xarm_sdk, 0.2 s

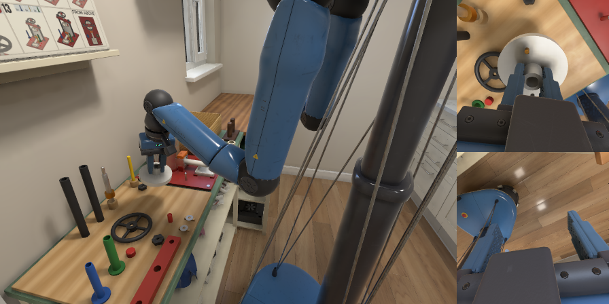R 323 -467 142, 0 0 -100, 0 -100 0, 94. L 476 210 165, 24 -1 -97, -52 -85 -12, 25. Base. Camera -52 629 557, 47 -75 -47, -85 -53 1
right.set_servo_cartesian([322.7, -466.6, 141.9, 180.0, 0.0, 0.0])
right.set_gripper_position(850)
left.set_servo_cartesian([476.4, 210.3, 165.1, -172.8, -12.2, -32.9])
left.set_gripper_position(229)
base.move(0.0, 0.0, 0.0)

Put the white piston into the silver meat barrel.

right.set_servo_cartesian([322.8, -466.7, 141.8, 180.0, -0.1, 0.0])
left.set_servo_cartesian([493.6, 150.2, 181.8, -172.4, -10.8, -47.9])
left.set_gripper_position(2)
